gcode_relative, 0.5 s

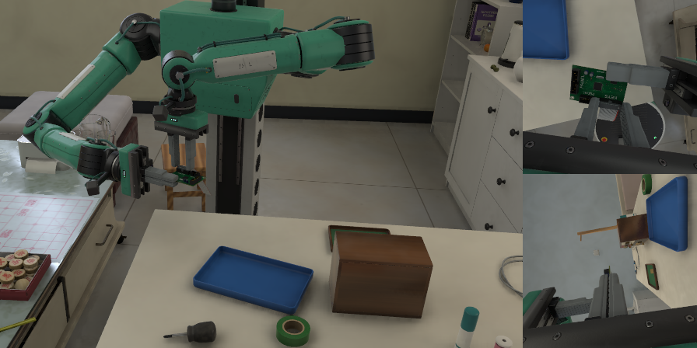R 634 66 160, 19 98 1, 1 1 -100, 1. L 591 76 185, 2 4 -100, -26 -96 -4, 29. Camera 1651 481 717, -88 -19 -44, -23 97 5

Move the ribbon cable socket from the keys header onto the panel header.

T1 G91 G1 X-2.2 Y-6.7 Z-0.4 A0.0 B0.0 C0.0 S0.5
T2 G91 G1 X2.3 Y7.3 Z1.1 A0.4 B-0.2 C-0.1 S0.0
